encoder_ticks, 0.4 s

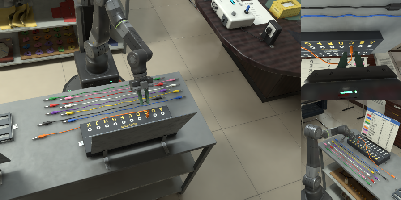R joints -23 19 90 -21 35 31, 618 124 113, 63 5 -77, -9 100 -1, 22. Torso joints 227. Base. Camera 1375 -250 1232, -54 29 -79, 33 94 12
1784,2268,3068,1813,2447,2400,22,227,0,0,2048

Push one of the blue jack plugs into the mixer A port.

1835,2220,2993,2039,2677,2058,22,227,0,0,2048
